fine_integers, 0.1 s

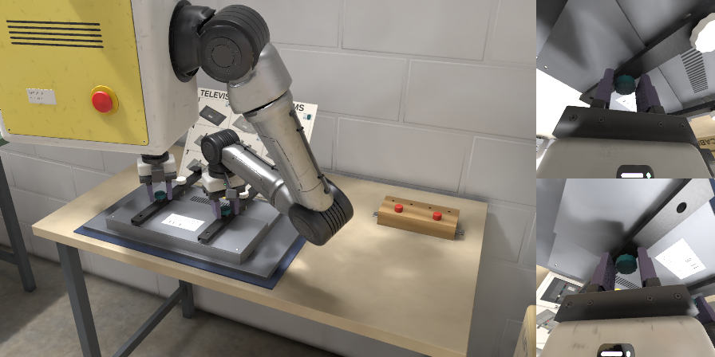R 292 -114 891, 0 -1 -100, -64 77 -1, 36. L 331 82 892, 0 0 -100, 49 -87 0, 36. Base. Camera -749 -486 1531, 87 22 -45, 24 -97 -1
29198,-11430,89127,-10615,29547,-142,3645,33112,8224,89194,30372,7894,-74,3647,0,0,0

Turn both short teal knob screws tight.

29289,-11403,89127,-17435,26084,-130,3645,33122,8227,89086,27616,14882,-59,3647,2,-18,-3
